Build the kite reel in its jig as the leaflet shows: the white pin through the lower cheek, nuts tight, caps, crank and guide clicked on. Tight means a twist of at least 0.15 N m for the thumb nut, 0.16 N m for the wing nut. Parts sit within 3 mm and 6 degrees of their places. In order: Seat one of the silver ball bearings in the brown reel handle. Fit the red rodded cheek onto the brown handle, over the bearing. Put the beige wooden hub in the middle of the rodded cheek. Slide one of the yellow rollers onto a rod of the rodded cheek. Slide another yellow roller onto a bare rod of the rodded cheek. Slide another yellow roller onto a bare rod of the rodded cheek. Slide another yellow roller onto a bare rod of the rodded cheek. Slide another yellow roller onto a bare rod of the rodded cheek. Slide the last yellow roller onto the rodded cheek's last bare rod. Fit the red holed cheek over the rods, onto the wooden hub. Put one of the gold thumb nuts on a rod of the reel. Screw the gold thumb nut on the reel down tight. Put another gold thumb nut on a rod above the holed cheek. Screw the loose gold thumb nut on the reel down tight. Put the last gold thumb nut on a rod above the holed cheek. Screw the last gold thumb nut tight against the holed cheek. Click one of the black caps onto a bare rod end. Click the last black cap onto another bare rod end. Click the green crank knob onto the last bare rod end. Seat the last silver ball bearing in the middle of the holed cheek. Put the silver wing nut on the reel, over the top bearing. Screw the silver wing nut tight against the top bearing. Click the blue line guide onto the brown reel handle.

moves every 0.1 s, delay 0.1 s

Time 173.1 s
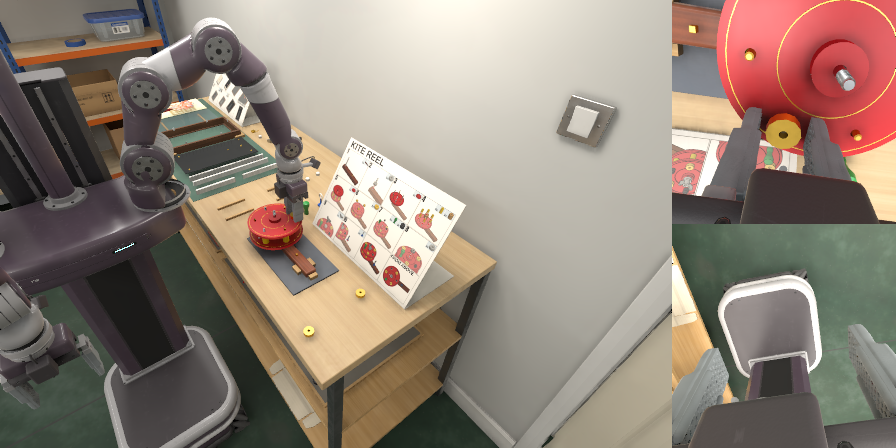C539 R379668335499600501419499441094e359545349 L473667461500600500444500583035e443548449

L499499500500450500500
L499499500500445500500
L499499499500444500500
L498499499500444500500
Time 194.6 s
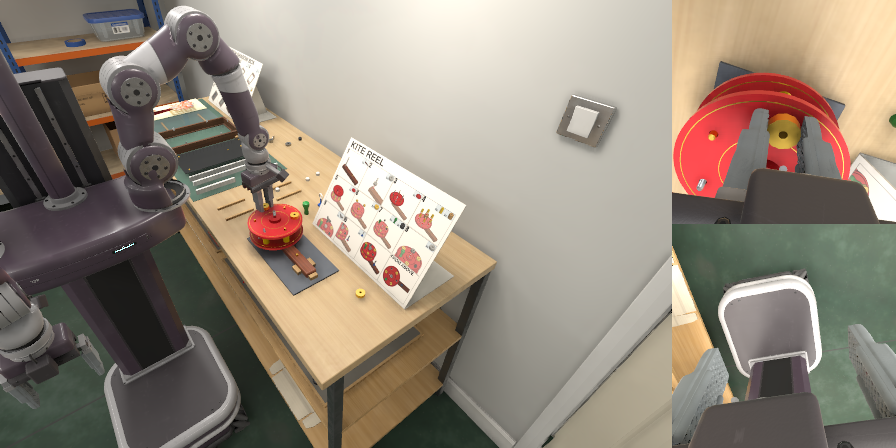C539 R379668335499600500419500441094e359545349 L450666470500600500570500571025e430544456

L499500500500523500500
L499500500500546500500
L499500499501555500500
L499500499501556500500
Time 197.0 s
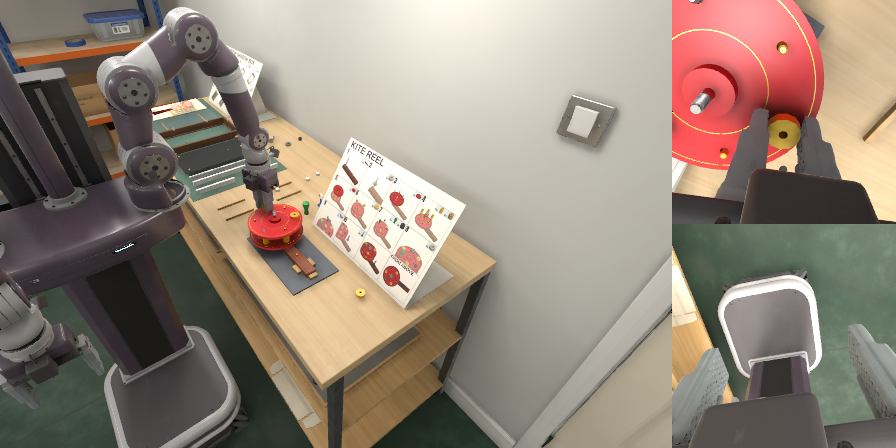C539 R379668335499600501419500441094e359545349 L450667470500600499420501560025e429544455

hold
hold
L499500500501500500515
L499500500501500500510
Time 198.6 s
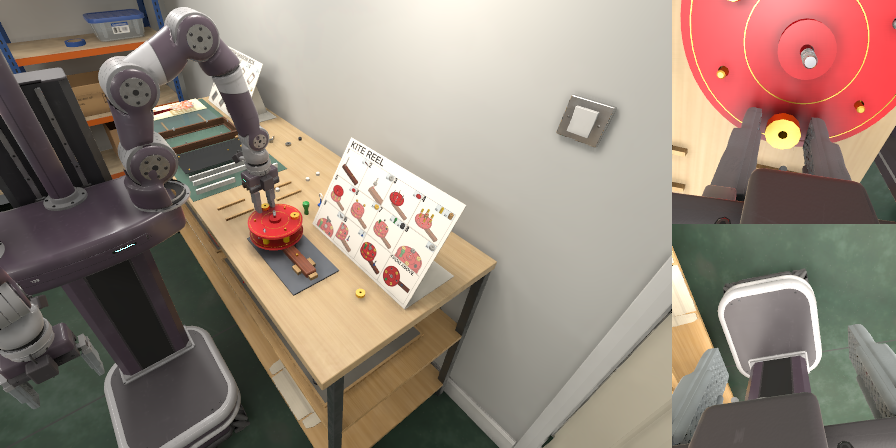C539 R379668335499600501419500441094e359545349 L450667471500600500440500420035e430544456

L499499499499444500500
L499499500499444500500
L499499500500444500500
L499499500500444500500
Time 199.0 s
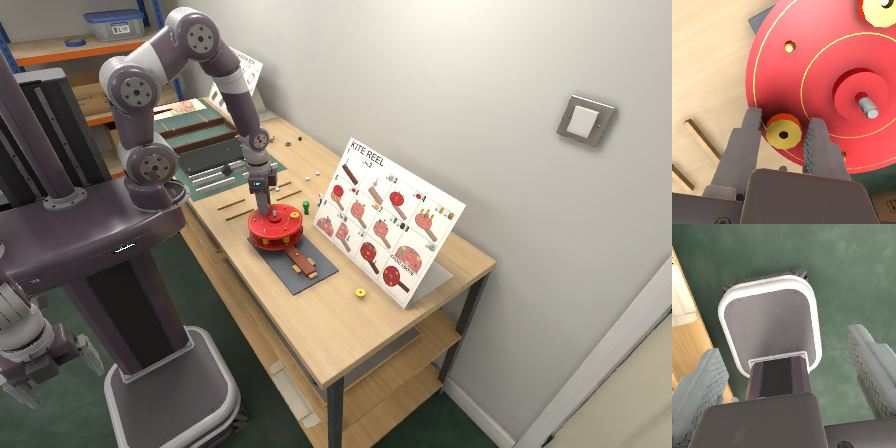C539 R379668335499600500419499441094e359545349 L450667470500600500520500402035e430544456

L499499500500445499500
L499499500500445499500
L499499499499445500500
L500499499499444500500
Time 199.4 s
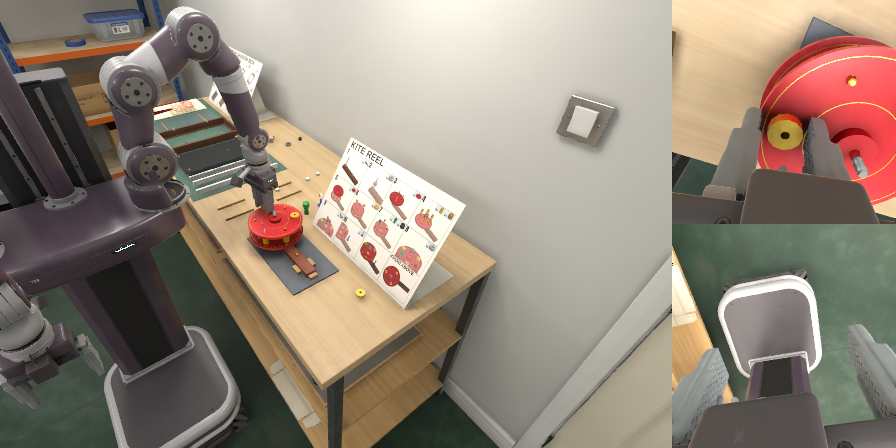C539 R379668335499600501419500441094e359545349 L450667470500600500586500450035e430544456

L500499500500444500500
L499500500500445500500
L499500499499445499500
L499499499499444499500
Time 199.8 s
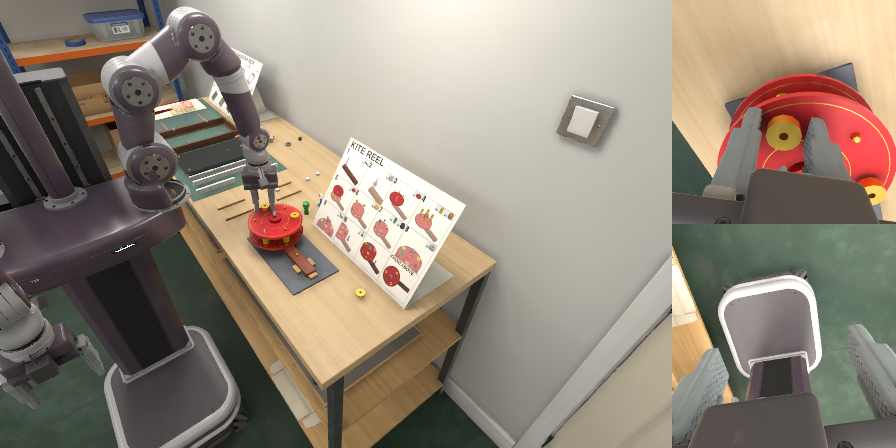C539 R379668335499600501419499441094e359545349 L450667470500600499595500532035e430544456

L499499500500444500500
L499499500500445500500
L499499500500445500500
L499499500500445500500
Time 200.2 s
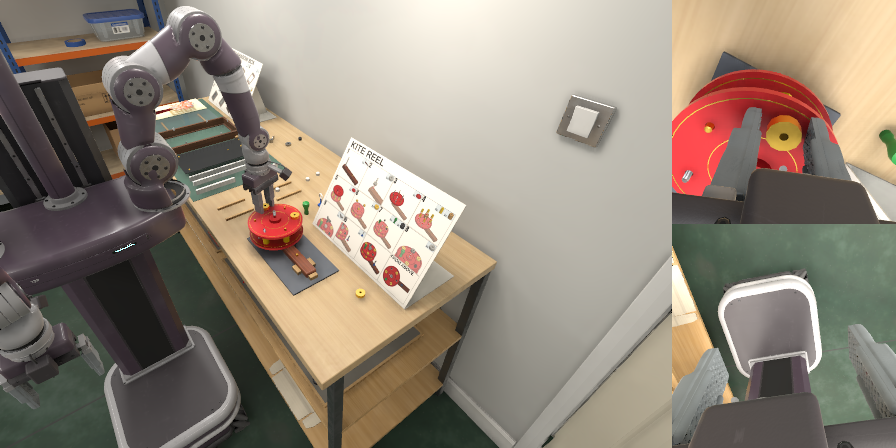C539 R379668335499600500419499441094e359545349 L450667470500600500539500592035e431544457

L499499500500448500465
L499499499500468500500
L499499499500489500500
hold
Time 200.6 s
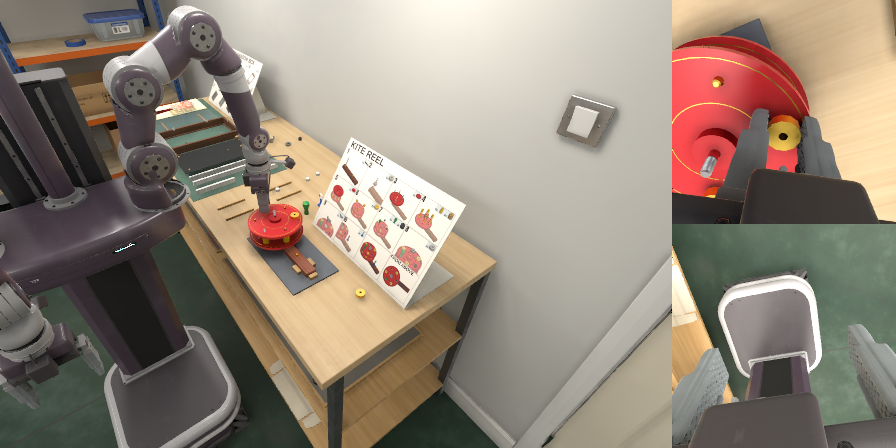C539 R379668335499600500419499441094e359545349 L450667471500600500491500600025e431544457

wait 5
L499500499
hold
hold
L499500499500523500500
L499500499500547500500
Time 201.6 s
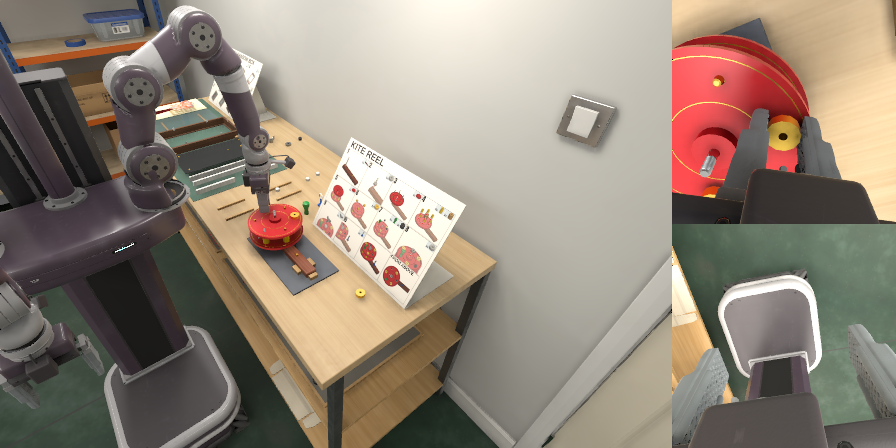C539 R379668335499600500419500441094e359545349 L450667470500600500491500600025e431544456

L499500499500556500500
L499500499500556500500
L499500499500556500500
L499500499500557501500
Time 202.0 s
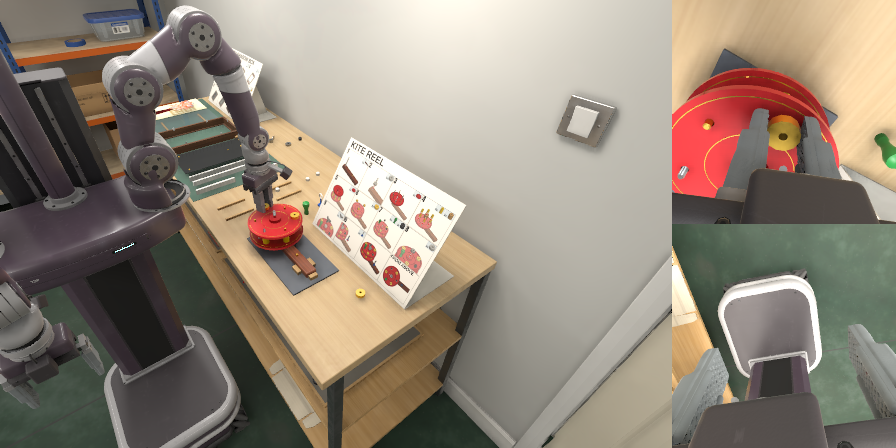C539 R379668335499600500419499441094e359545349 L450667471501600500570500571025e431544456

L499500499500556501500
Re501500500 L499500499500556500500e498502498
L499500499500556500500
L499500499501556501500
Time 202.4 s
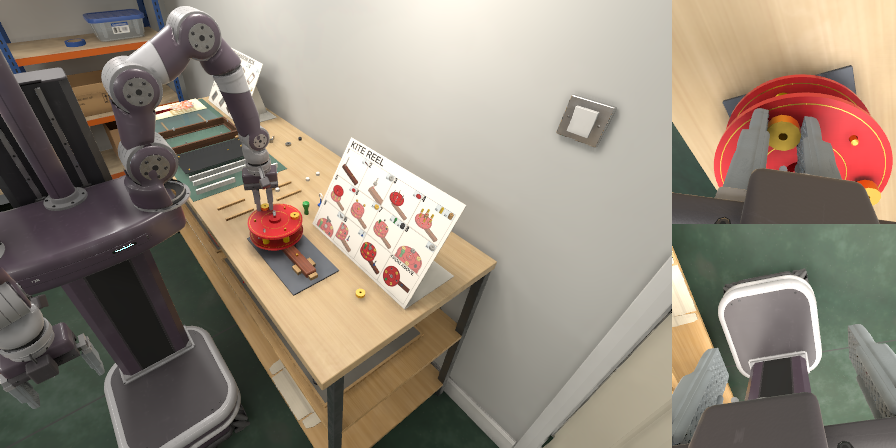C539 R379668335499600500419499441094e359545349 L450667471501600499600499494025e430544456

L499500499501556501500
L498500499500556500500
L498500499500556500500
L498500499501556501500
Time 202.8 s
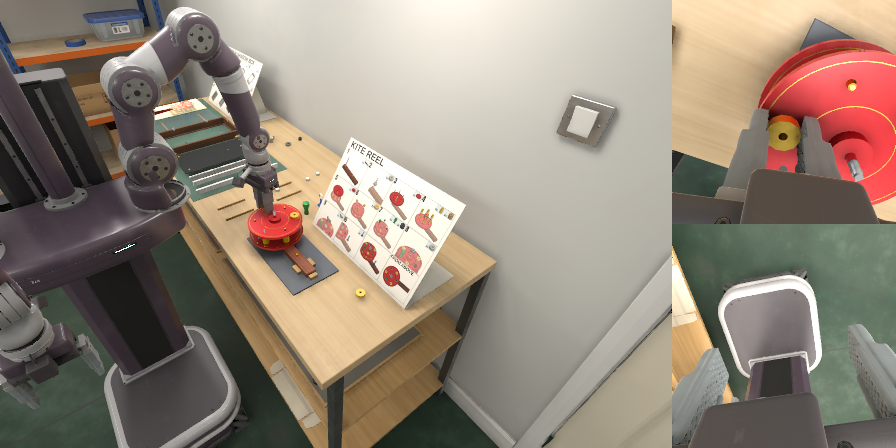C539 R379668335499600500419499441094e359545349 L450667470500600500570500428025e430544456

L499500499501556501500
L499500499501556500500
L498500499500556500500
L499500500500556500500
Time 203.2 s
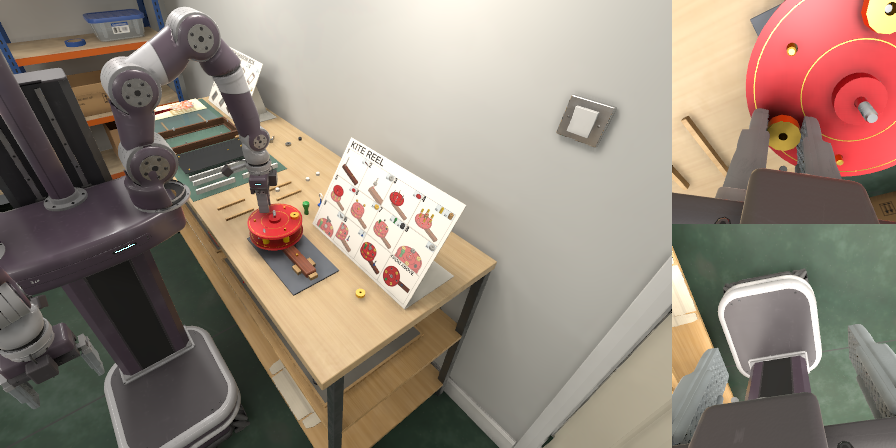C539 R379668335499600500419499441094e359545349 L450667470500600500482500402025e430544456

L499500500501556500500
L499500499501556500500
L499500500501556500500
L499500500500556500500
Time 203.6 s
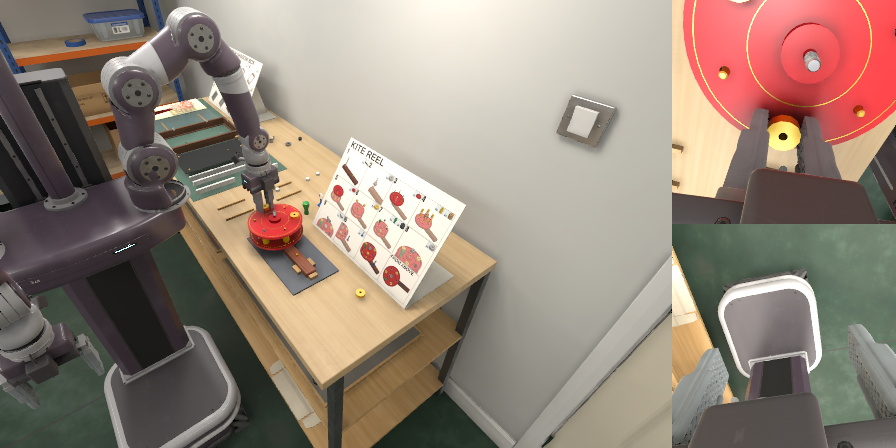C539 R379668335499600500419500441094e359545349 L450667470500600500420500440025e430544456

L499500500500556500500
L499500500501556500500
L499500499501556499500
L499500499500552500500
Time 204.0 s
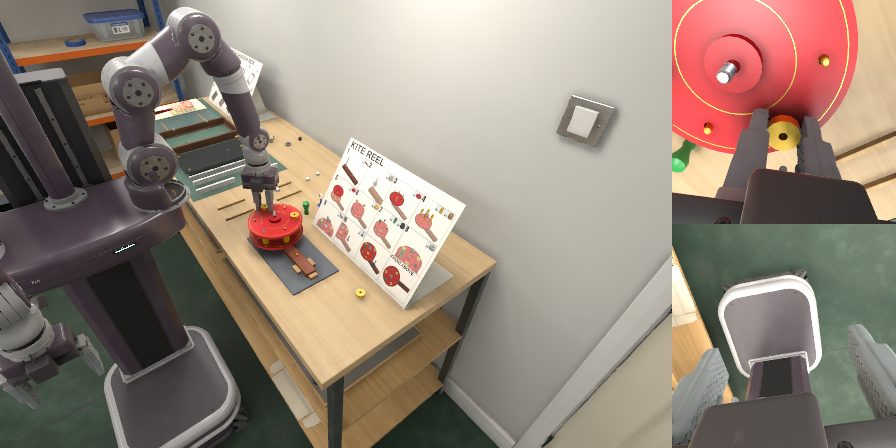C539 R379668335499600500419500441094e359545349 L450667470500600500405500531025e430544456

L499500499500532500500
hold
L499500499500502500500
hold
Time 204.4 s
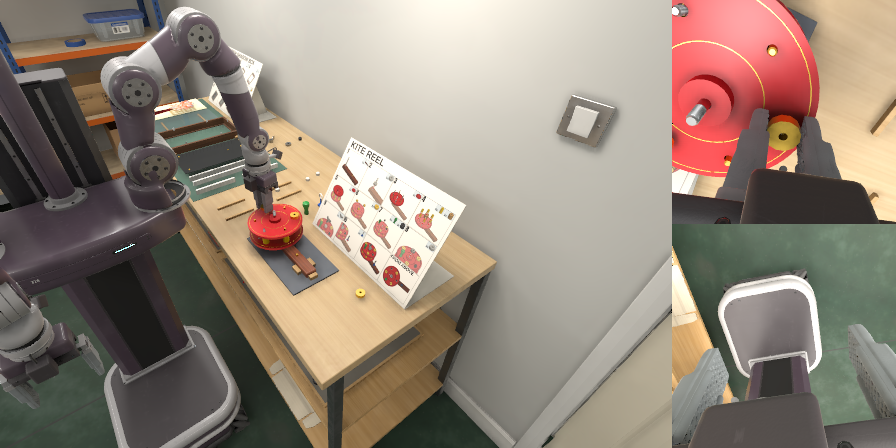C539 R379668335499600500419499441094e359545349 L450667470500600500424500565025e430544456

hold
L499500499500499500515
L499500499500499500510
L500499500
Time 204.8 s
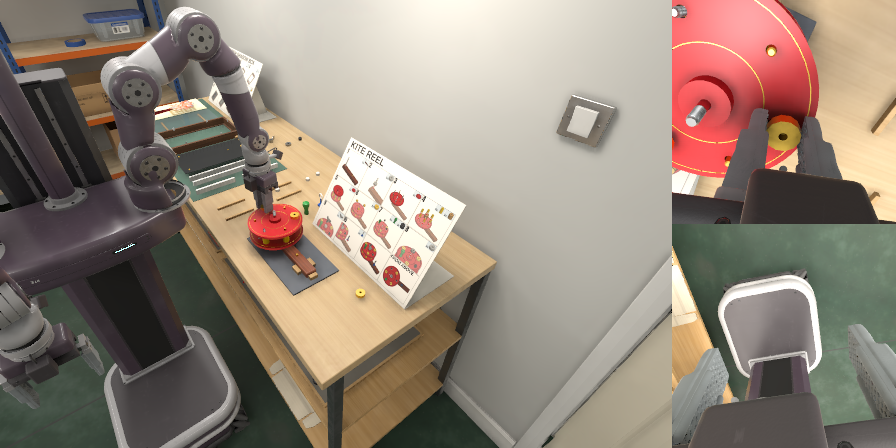C539 R379668335499600500419499441094e359545349 L450667470500600500424500565040e430544456

hold
hold
hold
L499498500500496500500
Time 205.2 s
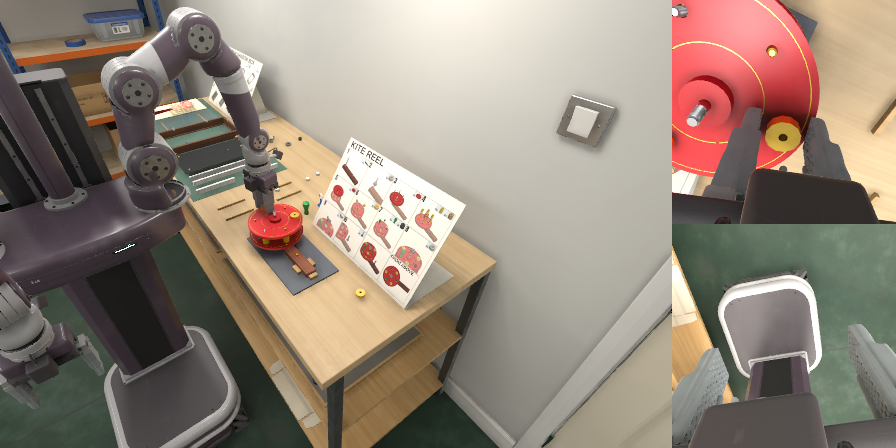C539 R379668335499600500419499441094e359545349 L450667470500600500424500565035e430544456

L499498500500477500500
L499498500500456500500
L500499499500446500500
L500499499500444499500
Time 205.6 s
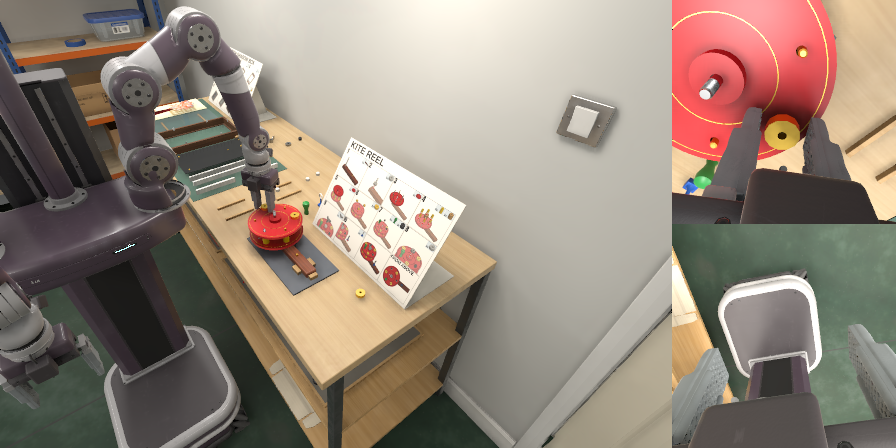C539 R379668335499600500419499441094e359545349 L450667470500600500401500515035e430544456

L499499500500444499500
L498499500500445500500
L499499500500445500500
L499499500500444500500
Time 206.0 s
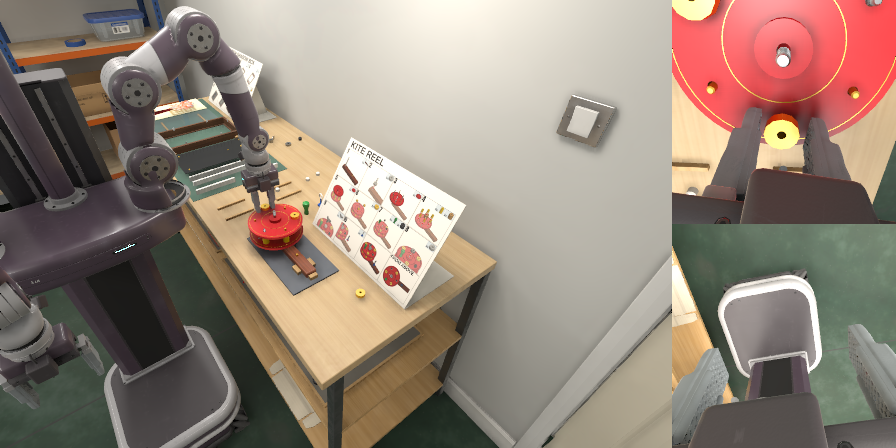C539 R379668335499600500419499441094e359545349 L450667470500600501423500436035e430544456

L499499500499444500500
L499500499499444500500
L499500499500445500500
L499499500500445500500
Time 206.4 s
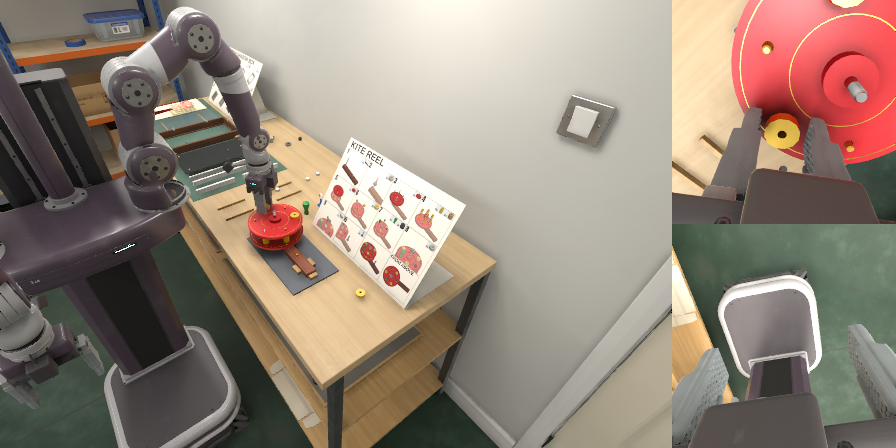C539 R379668335499600500419499441094e359545349 L450667470499600500497500400035e430544456

L499499500500445499500
L499499500500444499500
L499499499500444500500
L500499500499445500500
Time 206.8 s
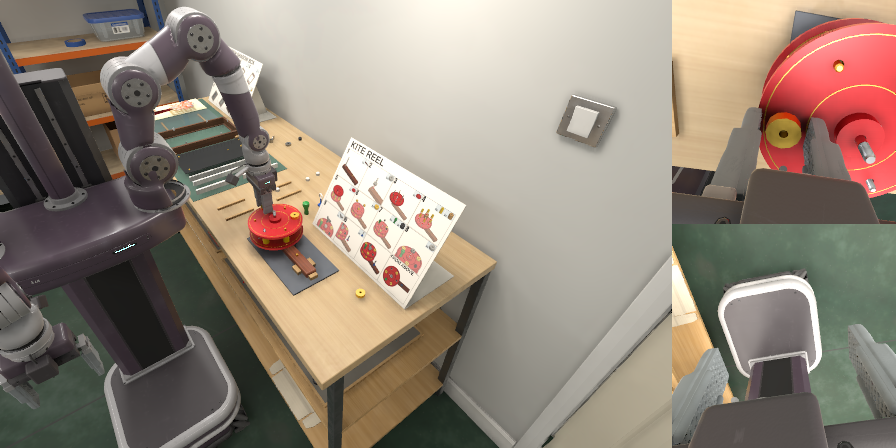C539 R379668335499600500419500441094e359545349 L450667470499600500573501432035e430544456

L499499500499445499500
L499499499500444500500
L499499499500444500500
L499499500500445499500
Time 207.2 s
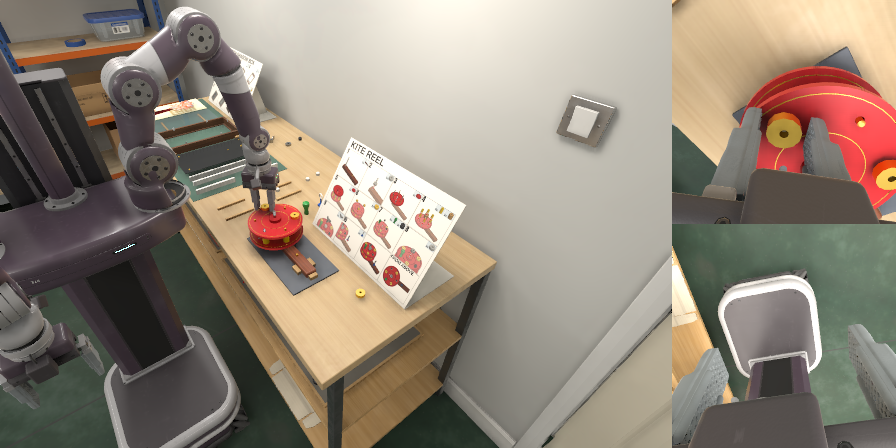C539 R379668335499600500419499441094e359545349 L450667470499600500600501499035e430544456

Re501500500 L499499500500445499500e497501498
L499499500500445500500
L499499499500444500500
L499499499500444500500
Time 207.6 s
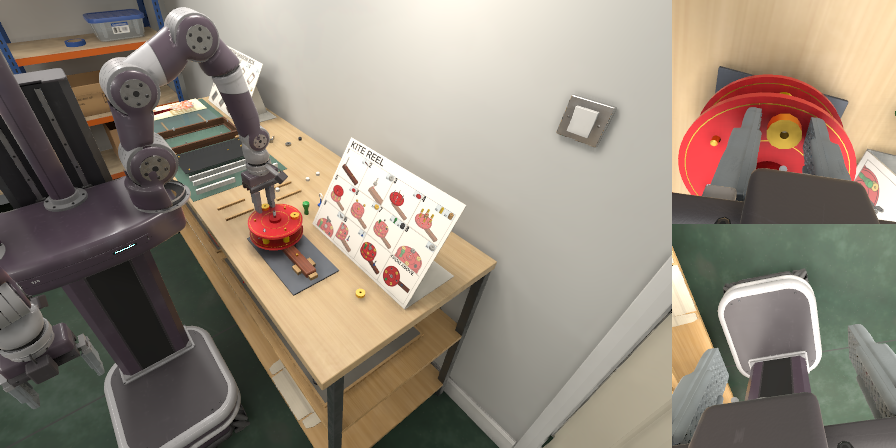C539 R379668335499600500419500441094e359544349 L450667470500600500559500581035e430544455

L499499500500445499500
L499500500500448499465
L499500500500468500500
L499499499500489500500
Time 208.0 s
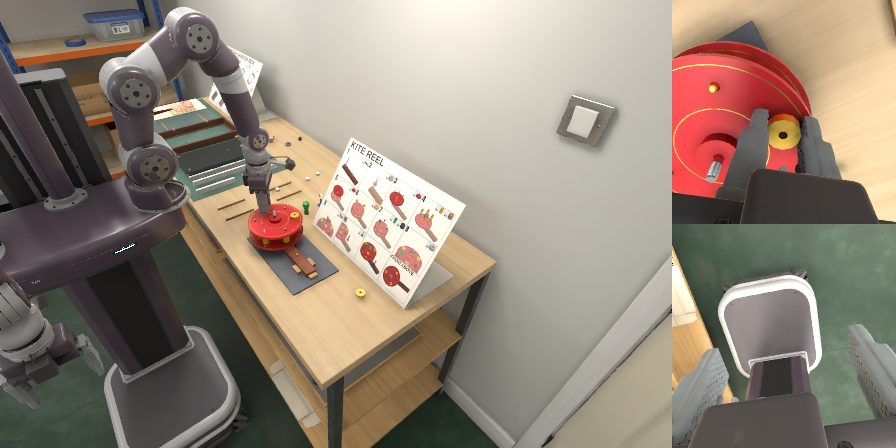C539 R379668335499600500419499441094e359545349 L450667470500600500494500600025e430544456

hold
hold
hold
L499500499500524500500
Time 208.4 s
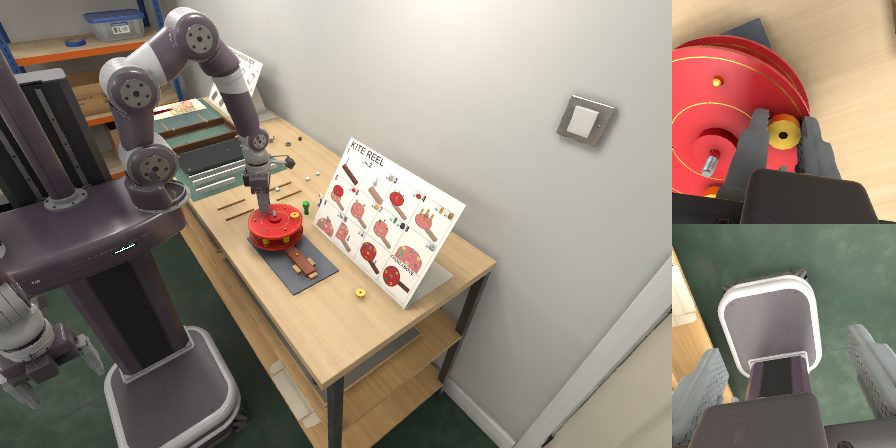C539 R379668335499600500419499441094e359545349 L450667470500600500492500600024e430544455

L499500499500547500500
L499500499500555500500
L499500499500556501500
L499500499500556501500
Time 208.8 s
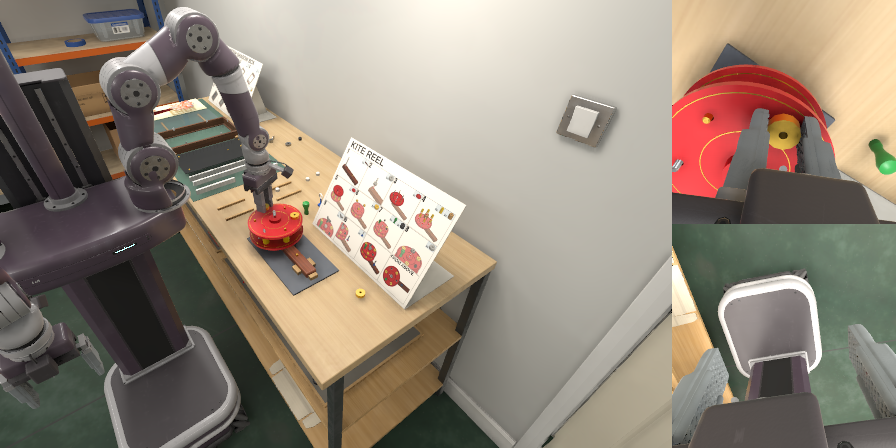C539 R379668335499600500419499441094e359545349 L450667470500600500556500583024e430544455

L499500499500556500500
L499500499500555500500
L499500499500555500500
L499500499500556500500
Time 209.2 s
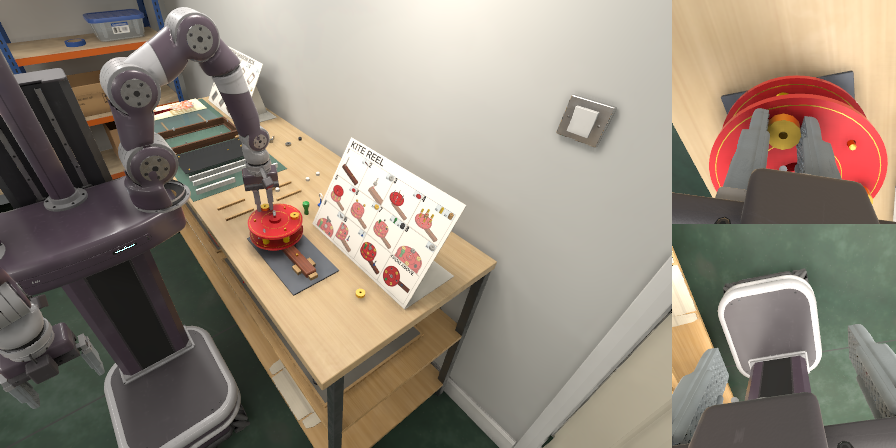C539 R379668335499600500419499441094e359545349 L450667470500600500600500503024e430544456

L499499499500556500500
L499499499501556500500
L499499499501556500500
L499500499500556501500
